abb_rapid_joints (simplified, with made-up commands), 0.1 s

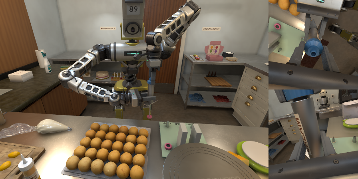R joints 68 34 -98 103 9 27 -125, 369 91 189, -9 100 0, 100 9 0, 33. L joints 147 17 -133 110 -40 63 150, 370 82 281, 0 0 -100, -100 -4 0, 39. Torso joints 438. Base. Camera 1041 -57 560, -90 6 -44, 7 100 0
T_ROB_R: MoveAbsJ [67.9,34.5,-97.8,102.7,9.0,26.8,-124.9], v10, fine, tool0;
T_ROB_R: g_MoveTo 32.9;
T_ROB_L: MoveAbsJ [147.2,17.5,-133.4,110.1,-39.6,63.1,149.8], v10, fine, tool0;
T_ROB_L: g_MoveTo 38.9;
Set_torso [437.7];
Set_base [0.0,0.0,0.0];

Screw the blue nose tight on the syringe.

T_ROB_R: MoveAbsJ [67.9,34.5,-97.7,102.7,9.0,26.8,-125.0], v10, fine, tool0;
T_ROB_R: g_MoveTo 0.0;
T_ROB_L: MoveAbsJ [147.2,17.4,-133.5,110.0,-39.6,63.0,150.0], v10, fine, tool0;
T_ROB_L: g_MoveTo 0.1;
Set_base [-0.1,0.0,0.0];
